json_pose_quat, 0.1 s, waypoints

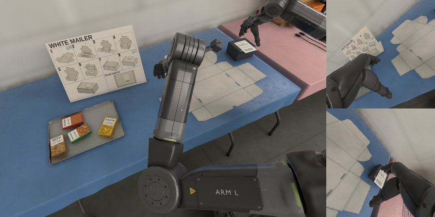R 653 -182 961, -5 -23 -97, 100 -1 -5, 96, tips 15 -12 123, 21 106 124, 4 106 125, -13 107 122, -28 104 102. L 484 315 1020, 0 0 -100, -100 0 0, 96, tips 15 12 123, 21 -106 124, 4 -106 125, -13 -107 122, -28 -104 102. Base. Camera 68 515 1454, 59 -22 -77, -41 -91 -6
{"right": {"position": [0.653, -0.182, 0.961], "rotation": [0.064, 0.703, 0.702, -0.097], "gripper": 0.096, "thumb": [0.015, -0.012, 0.123], "index": [0.021, 0.106, 0.124], "middle": [0.004, 0.106, 0.125], "ring": [-0.013, 0.107, 0.122], "little": [-0.028, 0.104, 0.102]}, "left": {"position": [0.484, 0.315, 1.020], "rotation": [0.001, 0.707, -0.708, 0.001], "gripper": 0.096, "thumb": [0.015, 0.012, 0.123], "index": [0.021, -0.106, 0.124], "middle": [0.004, -0.106, 0.125], "ring": [-0.013, -0.107, 0.122], "little": [-0.028, -0.104, 0.102]}, "base": [0.000, 0.000, 0.000]}

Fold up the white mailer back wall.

{"right": {"position": [0.647, -0.182, 0.959], "rotation": [0.043, 0.707, 0.698, -0.106]}, "left": {"position": [0.485, 0.314, 1.020], "rotation": [0.001, 0.707, -0.707, 0.000]}}
